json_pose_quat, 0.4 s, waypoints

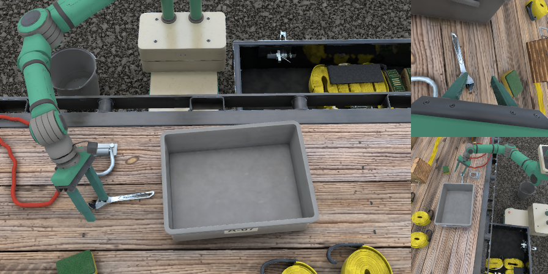R 769 -188 473, 45 29 -85, 89 -27 38, 70. Camera 1189 126 1675, -47 -1 -88, 1 100 -1
{"arm": {"position": [0.769, -0.188, 0.473], "rotation": [0.030, 0.746, 0.605, 0.277], "gripper": 0.070}}

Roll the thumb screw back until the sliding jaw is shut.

{"arm": {"position": [0.768, -0.193, 0.464], "rotation": [0.031, 0.746, 0.605, 0.277]}}
